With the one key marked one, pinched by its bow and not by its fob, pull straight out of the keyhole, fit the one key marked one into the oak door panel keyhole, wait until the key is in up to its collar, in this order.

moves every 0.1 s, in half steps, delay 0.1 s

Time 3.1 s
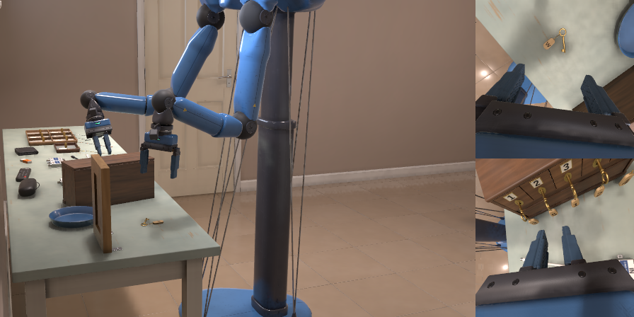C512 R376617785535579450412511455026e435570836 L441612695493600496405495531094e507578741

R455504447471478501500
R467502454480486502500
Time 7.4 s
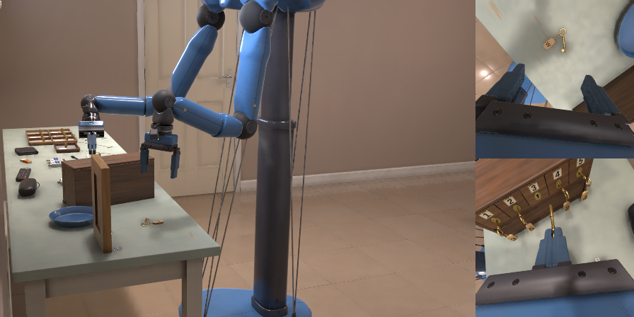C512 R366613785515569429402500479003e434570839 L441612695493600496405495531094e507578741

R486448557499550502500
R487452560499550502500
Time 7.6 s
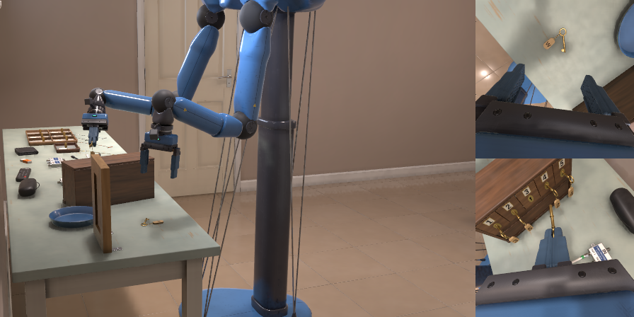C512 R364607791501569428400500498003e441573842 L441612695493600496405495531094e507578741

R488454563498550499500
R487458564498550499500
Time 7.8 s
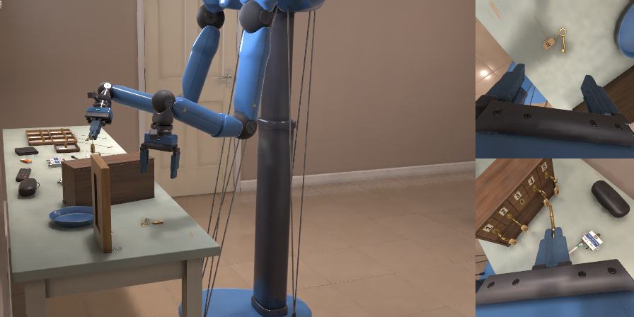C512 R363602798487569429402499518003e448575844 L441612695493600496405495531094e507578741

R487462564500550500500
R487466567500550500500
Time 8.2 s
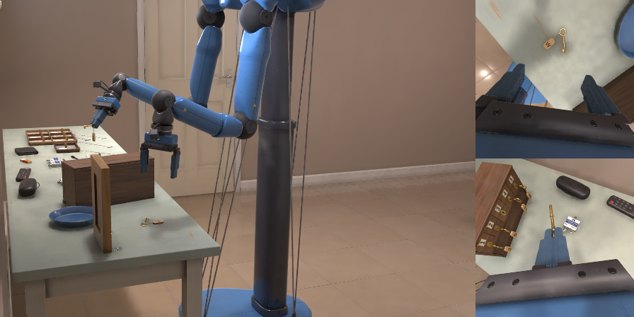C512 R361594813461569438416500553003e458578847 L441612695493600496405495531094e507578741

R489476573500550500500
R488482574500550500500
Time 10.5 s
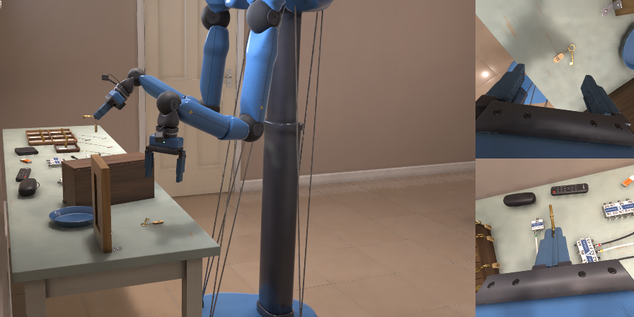C512 R359589828432568473463500593003e473579834 L447612683493600496405495531094e513578729

B498539500
B498542500
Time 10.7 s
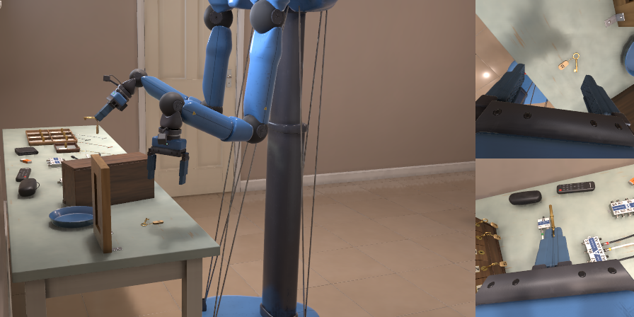C512 R363589821433568472463500593003e476579827 L450612676493600496405495531094e517578721

B498545500
B498548500
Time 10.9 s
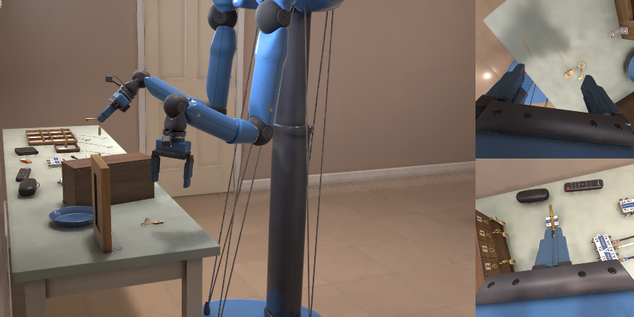C512 R367589812432568473462500593003e480579819 L454612667493600496405495531094e521578713

B498550500
B497553500
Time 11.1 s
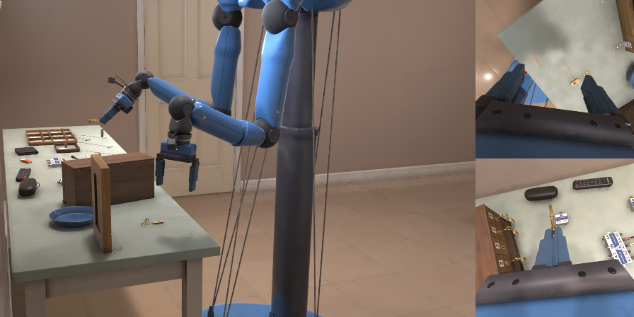C512 R372589803432568473463500593003e485579809 L459612658493600496405495531094e526578704

B497555500
B497556500
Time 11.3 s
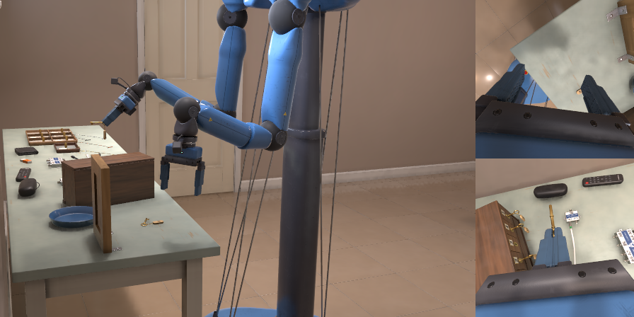C512 R375589795432568473463500593003e490579799 L463612650493600496405495531094e531578693

B497558500
B497560500
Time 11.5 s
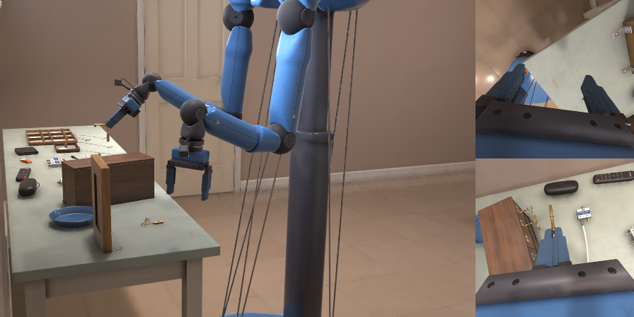C512 R383589781432568473463500593003e496579788 L470612636493600496405495531094e537578682

B498561500
B498561500
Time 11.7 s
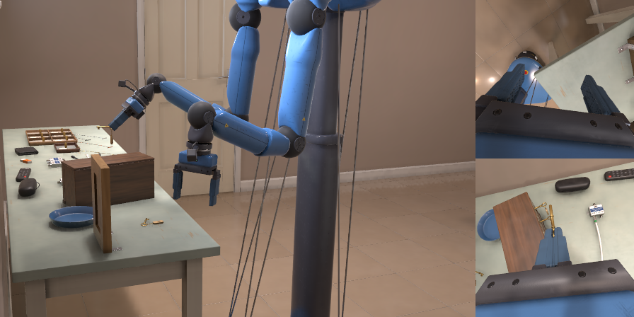C512 R389589769432568473463500593003e502579775 L476612624493600496405495531094e543578670

B497561500
B497561500
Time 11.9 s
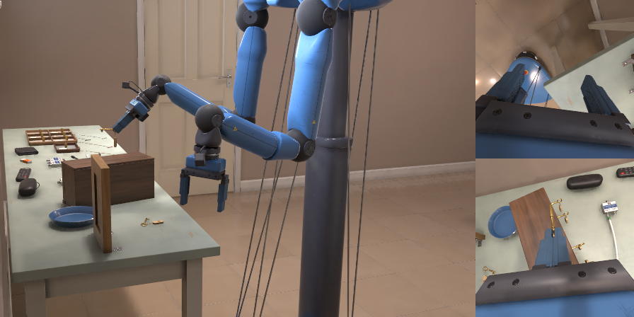C512 R395589756432568473463500593003e508579763 L482612611493600496405495531094e549578657

B497561500
B497561500
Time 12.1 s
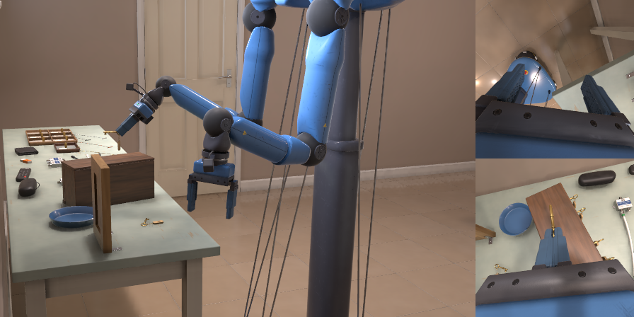C512 R401589744432568473463500593003e514579751 L488612599493600496405495531094e555578645

B497560500
B497560500
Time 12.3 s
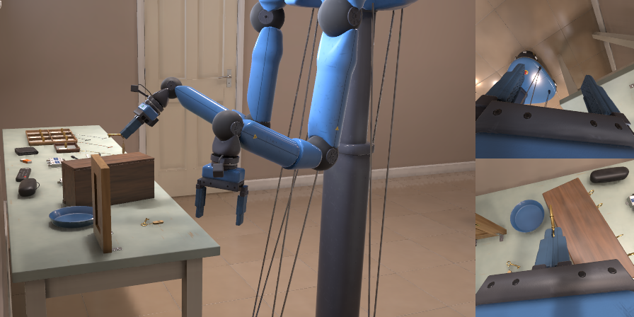C512 R407589732432568473463500593003e520579738 L494612587493600496405495531094e561578633

B497558500
B497557500
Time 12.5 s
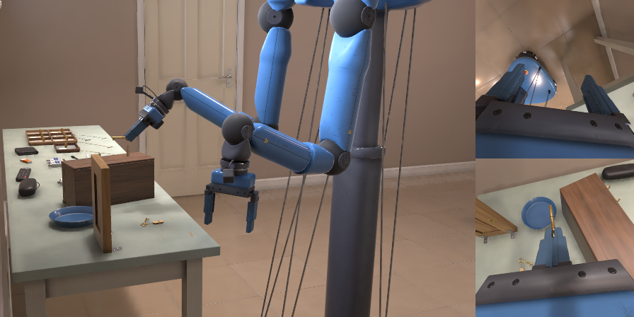C512 R413589719432568473463500593003e526579726 L500612575493600496405495531094e567578621

B498555500
B498553500
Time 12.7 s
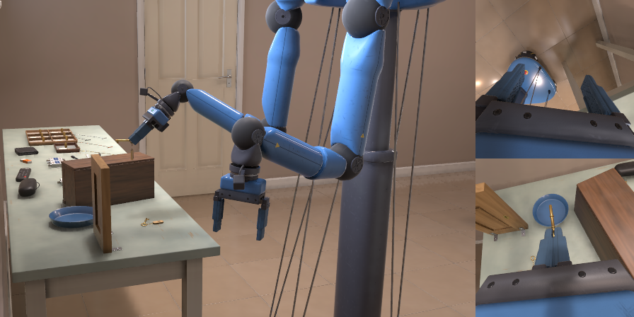C512 R418589708432568473463500593003e532579715 L506612563493600497405495531094e572578609

B497550500
B497547500
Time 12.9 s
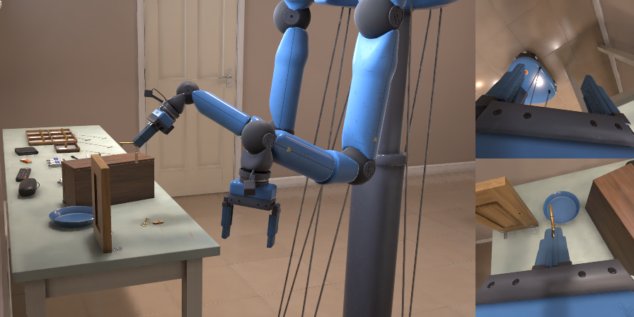C512 R424589697432568473463500593003e537579704 L511612552493600496405495531094e577578598

B498544500
B498542500
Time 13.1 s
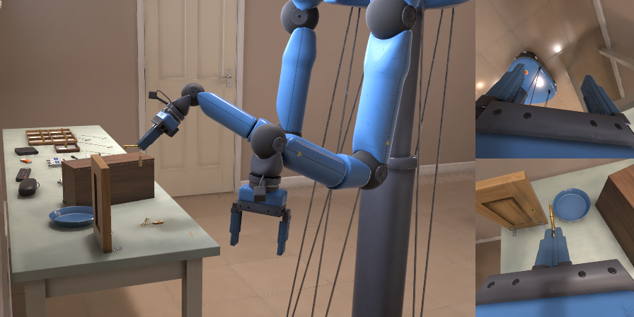C512 R429589687432568473463500593003e542579695 L516612543493600497405495531094e582578589

B498539500
B499535500
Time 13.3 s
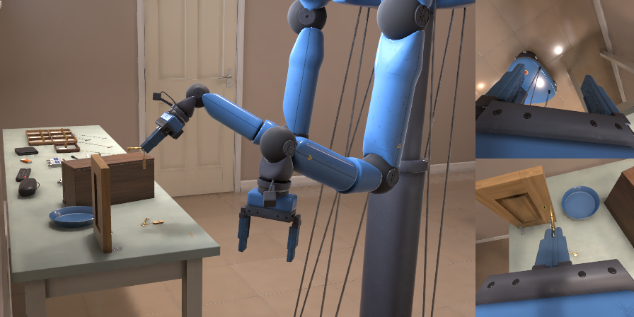C512 R433589679432568473463500593003e546579686 L520612534493600496405495531094e587578580

B499532500
B499528500
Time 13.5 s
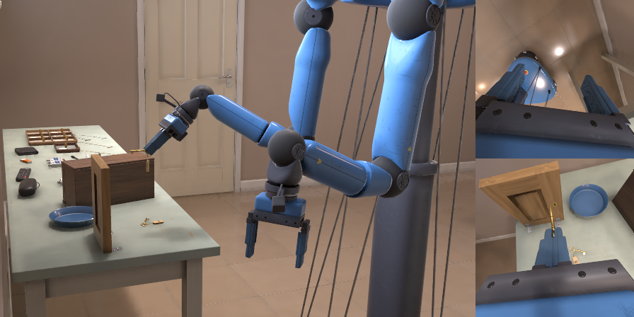C512 R436589672432568473463500593003e549579679 L524612527493600497405495531094e590578573

B499524500
B499520500
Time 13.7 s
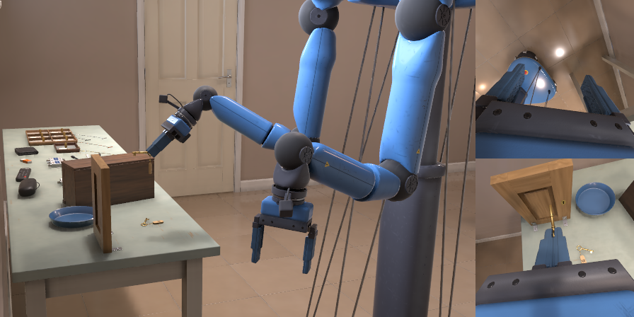C512 R439589666432568473463500593003e552579673 L526612521493600497405495531094e593578567

B499516500
B499512500
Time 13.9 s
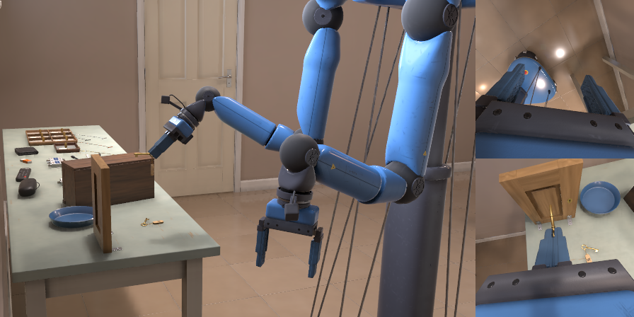C512 R441589662432568473463500593003e554579669 L528612517493600497405495531094e595578563

B499508500
B500504500
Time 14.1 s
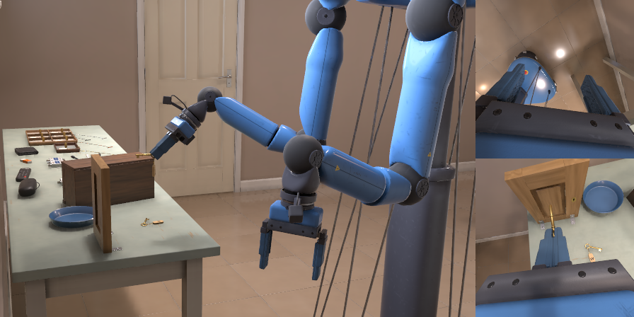C512 R442589659432568473463500593003e556579666 L530612514493600497405495531094e596578561

hold
hold
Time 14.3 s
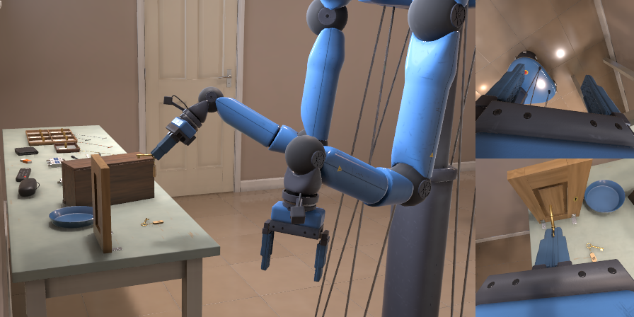C512 R443589658432568473463500593003e556579665 L530612513493600497405495531094e597578560

hold
hold
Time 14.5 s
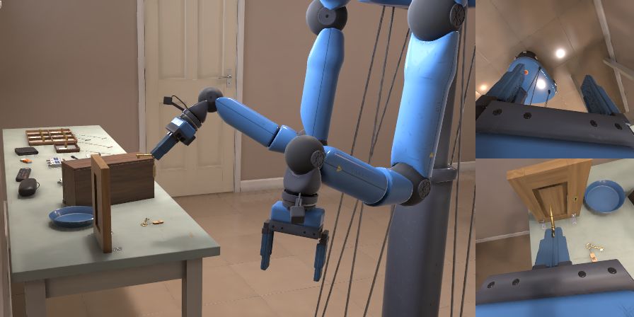C512 R443589658432568473463500593003e556579665 L530612514493600496405495531094e597578560

hold
R492514505
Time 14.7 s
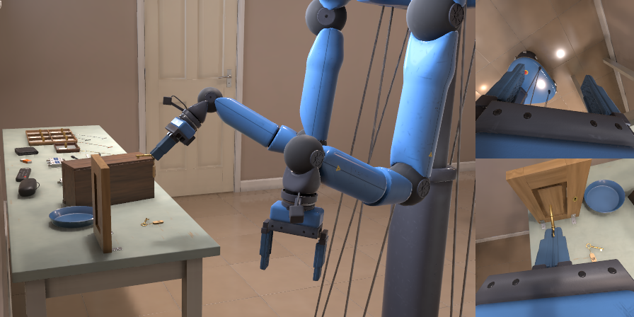C512 R443589659432568473463500593003e556579665 L530612514493600496405495531094e597578560

R481534512
R471550520
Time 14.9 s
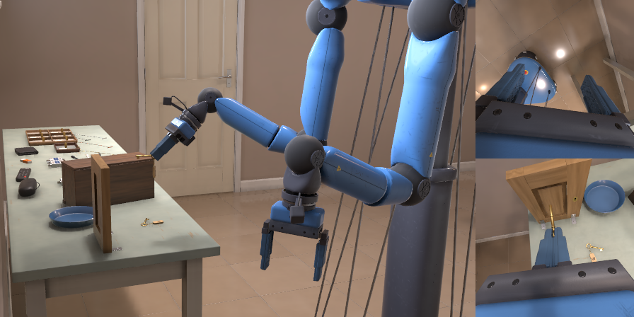C512 R442590659432569473463500593003e556579666 L530612514493600496405495531094e597578560

R465562528501500498500
R459568529502500497500
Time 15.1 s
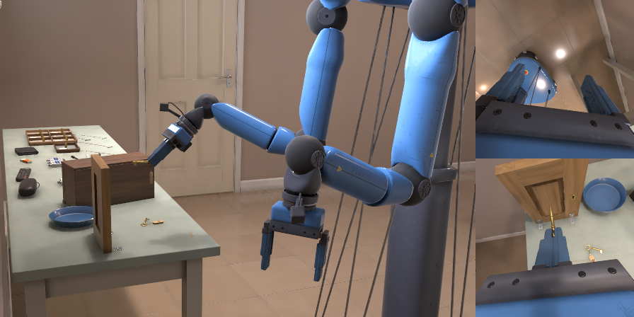C512 R439596661433569472462500593003e554578666 L530612514493600496405495531094e597578560

R458568526
R456562523501500498500
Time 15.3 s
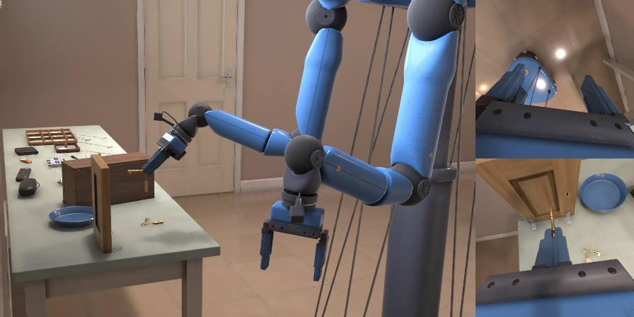C512 R434604664434570473462500593003e551578667 L530612514493600496405495531094e597578560

R455556517501500498500
R457542509
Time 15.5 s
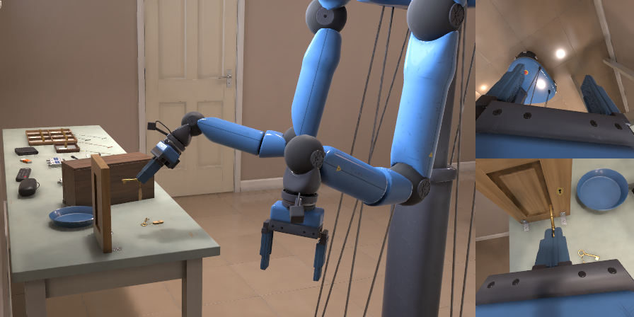C512 R429611667434570472462500592003e546577668 L530612514493600496405495531094e597578560

R464528502
R470516496
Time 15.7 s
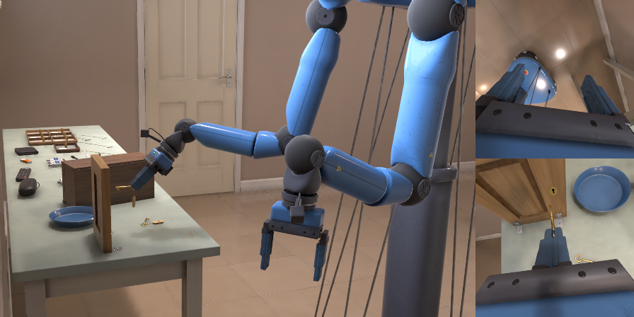C512 R424616668435570473462500592003e541576669 L530612514493600496405495531094e597578560

R474506493
R486500496
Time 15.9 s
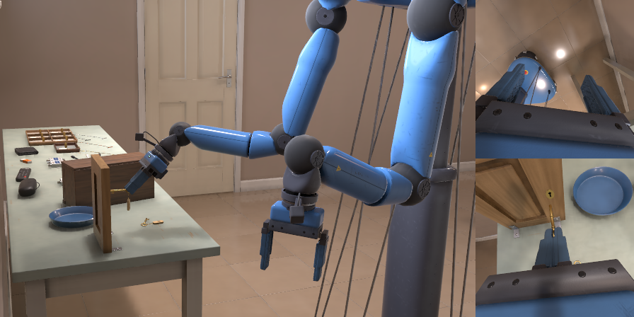C512 R421618668435571473462500592003e538575669 L530612514493600496405495531094e597578560

hold
hold
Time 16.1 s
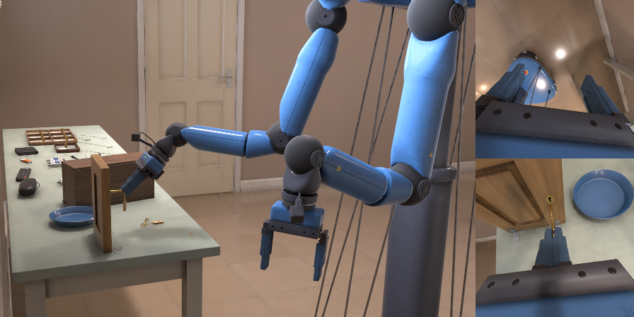C512 R419618667435571473462500592003e536575669 L530612514493600496405495531094e597578560

R500500500
hold
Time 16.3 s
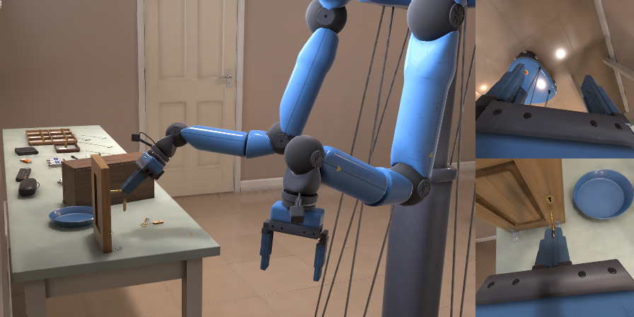C512 R419618667434571473462500592003e536575669 L530612514493600496405495531094e597578560

hold
R494500499
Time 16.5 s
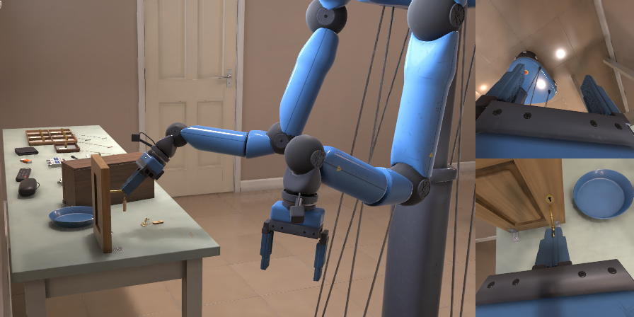C512 R419618667434571473462500593003e536575669 L530612514493600496405495531094e597578560

R487500494
R485498493
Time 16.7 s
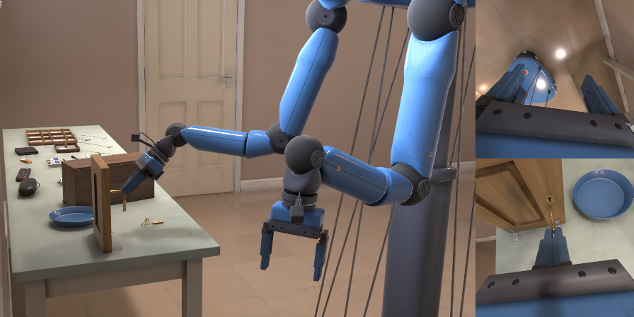C512 R419618667434571473462500593003e536575669 L530612514493600496405495531094e597578560

R487498494
R490500497
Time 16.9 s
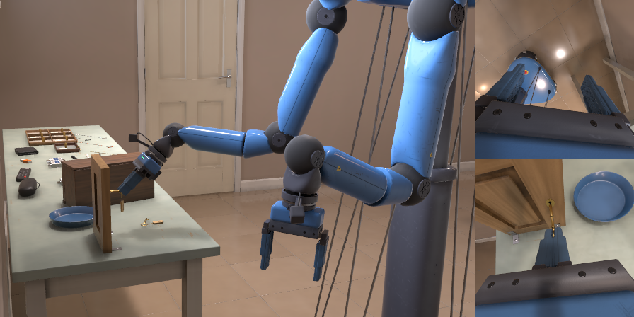C512 R417618666434570473462500593003e534574669 L530612514493600496405495531094e597578560

R490500497
R487498494
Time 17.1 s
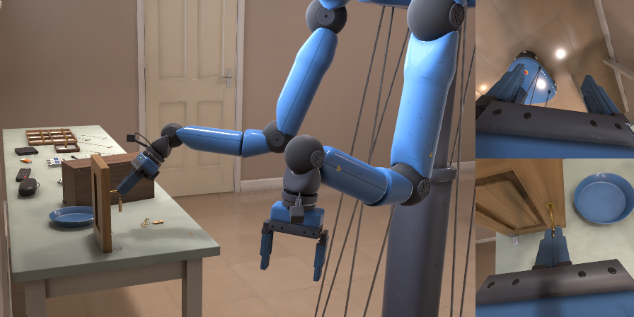C512 R415619666435571473462500592003e533574669 L530612514493600496405495531094e597578560

R485500493
R485500493
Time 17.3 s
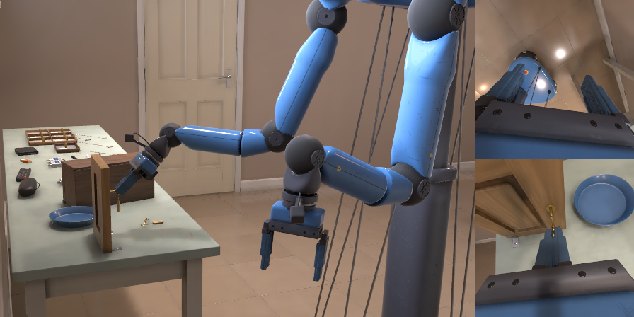C512 R414618665434571473462500592003e531573669 L530612514493600496405495531094e597578560

R487500494
R490500497
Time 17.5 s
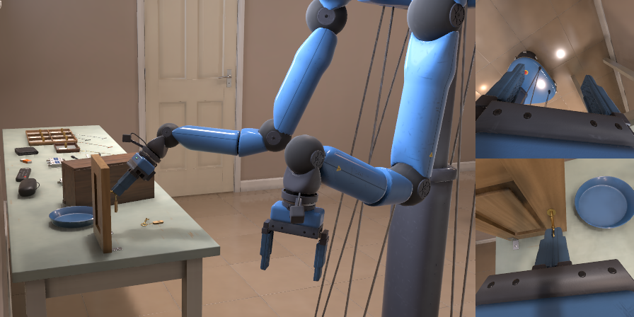C512 R412618665434570473462500592003e530573669 L530612514493600496405495531094e597578560

R492498498
hold
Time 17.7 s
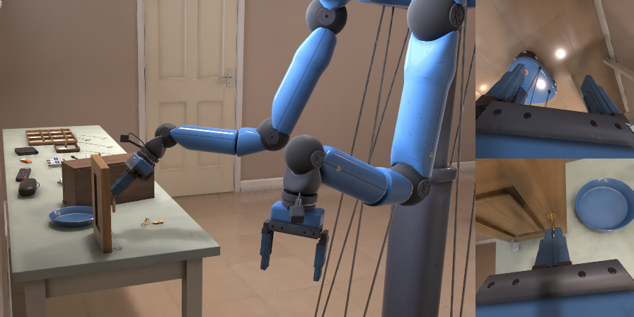C512 R411618664434571473462500592003e529572669 L530612514493600496405495531094e597578560

hold
R497500498
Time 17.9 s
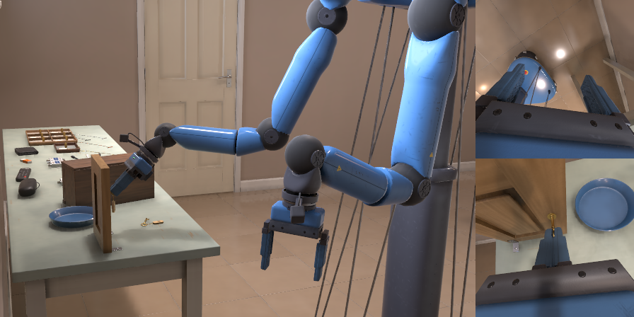C512 R411618664435571473462500592003e528572669 L530612514493600496405495531094e597578560

hold
R497500498500500500523
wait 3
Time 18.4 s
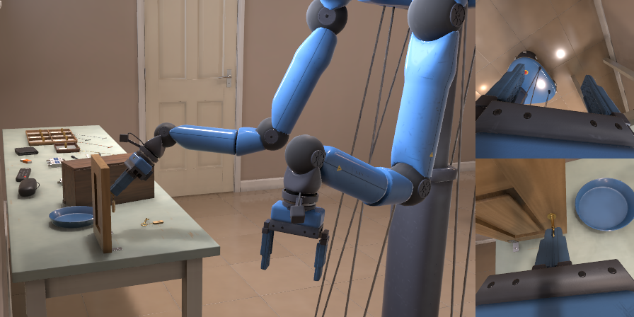C512 R411618664435571473462500593003e528572669 L530612514493600496405495531094e597578560

hold
hold
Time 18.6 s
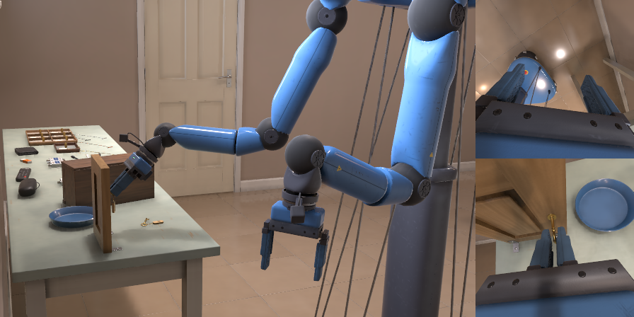C512 R411618664435571473462500592020e528572669 L530612514493600496405495531094e597578560

R503498502
R518498509
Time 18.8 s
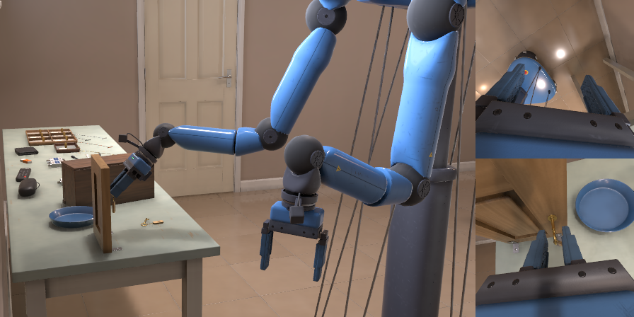C512 R410619664435571473462500592026e528572669 L530612514493600496405495531094e597578560

R536498515
R547492519
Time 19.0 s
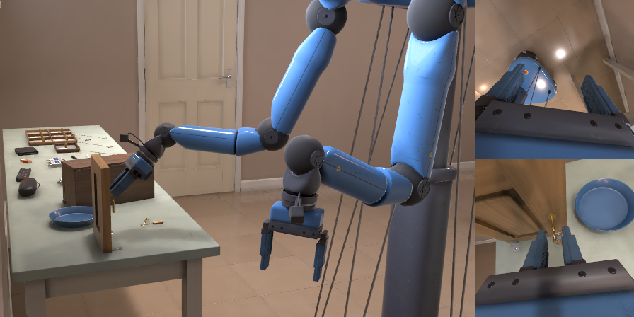C512 R412618664435571473462500592026e529573669 L530612514493600496405495531094e597578560

R550486521
R545486518
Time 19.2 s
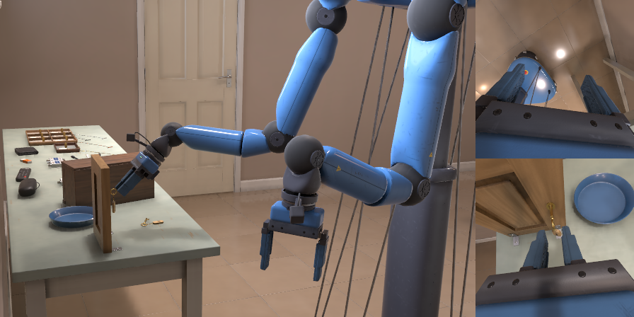C512 R417618667435571473462500592026e534574669 L530612514493600496405495531094e597578560

R536488515
R519492507
